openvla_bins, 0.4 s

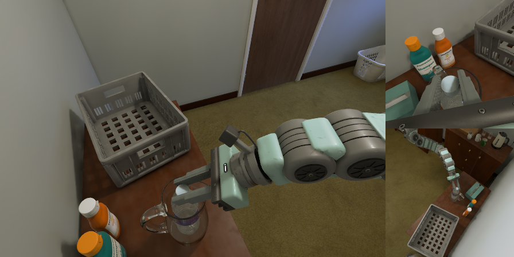R -27 135 426, -78 40 49, 5 -73 68, 29. Camera 635, -4 -68 -73

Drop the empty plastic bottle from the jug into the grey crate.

127 100 99 128 128 128 3
